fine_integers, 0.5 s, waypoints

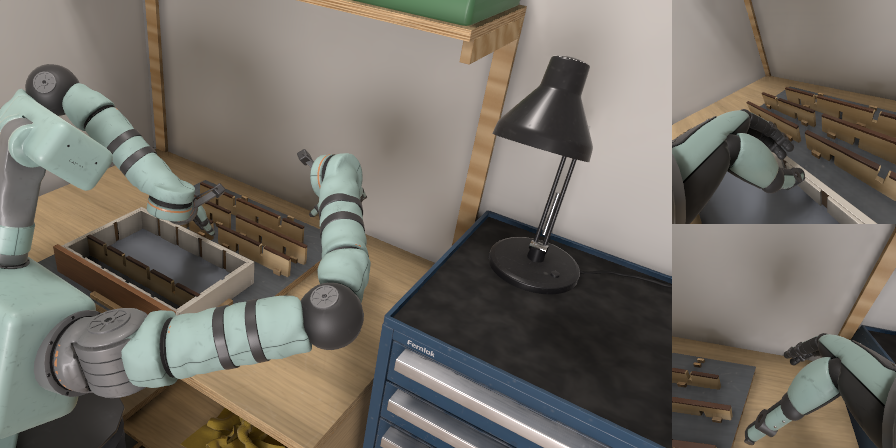R 670 -228 213, 13 53 -84, 97 -26 -2, 81, tips 13 -10 103, 18 89 104, 3 90 105. L 542 -2 128, 49 -21 -85, -38 -92 0, 22, tips 12 -22 104, 18 -57 105, 4 -57 105. Base. Camera -238 -817 839, 72 46 -52, 58 -81 8
67040,-22802,21338,-21537,-16398,-6313,8060,1267,-1040,10329,1780,8909,10424,341,8972,10525,54184,-248,12783,28589,-5704,8275,2216,1228,-2182,10432,1785,-5655,10507,358,-5661,10500,0,0,0

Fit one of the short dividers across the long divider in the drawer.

67040,-22803,21339,-21545,-16403,-6308,8060,1258,-1032,10331,1785,8896,10429,337,8961,10529,58228,-1829,12684,24603,-13290,6970,2263,1246,-2190,10434,1734,-5698,10504,361,-5667,10497,-12,-3,0
